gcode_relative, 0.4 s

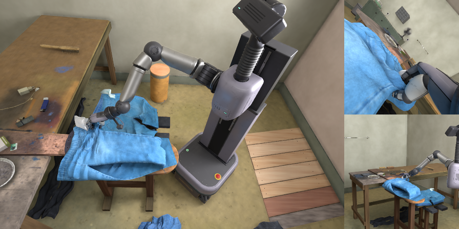R 594 -409 746, 32 -21 -92, 78 -50 38, 14, tips 6 18 104, 14 45 102, 3 44 101, -10 47 103. Camera 769 225 1548, -51 -41 -76, -70 71 8

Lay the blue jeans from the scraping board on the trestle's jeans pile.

G91 G1 X-0.4 Y-0.8 Z0.2 A0.0 B0.0 C0.0 S0.0
M100 (thumb) 0.0 5.5 -2.6
M100 (index) -0.1 -5.8 -1.3
M100 (middle) 0.8 -4.9 -0.7
M100 (ring) -0.1 -5.3 -0.8
